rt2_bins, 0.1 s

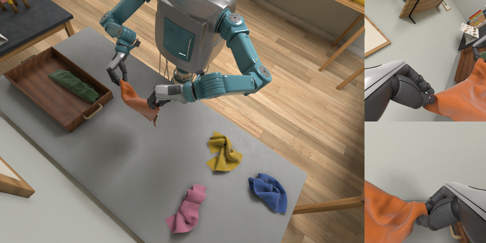R 543 -2 1052, 29 67 -68, 95 -28 13, 0, tips 15 38 125, 21 48 125, 4 45 125. L 598 238 1193, 22 -33 -92, -62 68 -39, 0, tips 14 -37 125, 22 -50 126, 4 -50 125. Base. Camera 895 493 1792, -44 -20 -87, -59 80 12

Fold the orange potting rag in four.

0 130 125 136 117 127 125 254 128 128 128 128 128 128 128 128 128 127 133 120 127 133 134 255 128 128 128 128 128 128 128 128 128 128 128 128
